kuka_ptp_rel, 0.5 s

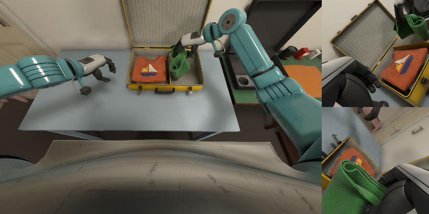R joints 58 27 -40 84 71 -69 -45, 589 -111 168, 25 7 -97, 24 96 13, 20, tips 16 31 124, 21 67 125, 4 65 126. L joints 67 76 -76 136 32 -47 56, 451 228 178, 24 -10 -97, -89 38 -26, 28, tips 15 -25 124, 21 -68 125, 4 -69 125. Torso joints 302. Base. Head 1 66. Camera 130 1 554, 41 0 -91, 1 -100 0

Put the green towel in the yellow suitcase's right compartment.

R: GRIP(0.0)
R: SET_thumb({thumb_x 0.9, thumb_y 11.8, thumb_z -4.0})
R: SET_index({index_x 0.0, index_y -8.4, index_z -2.2})
R: SET_middle({middle_x 0.0, middle_y -4.9, middle_z -1.5})
L: GRIP(28.2)
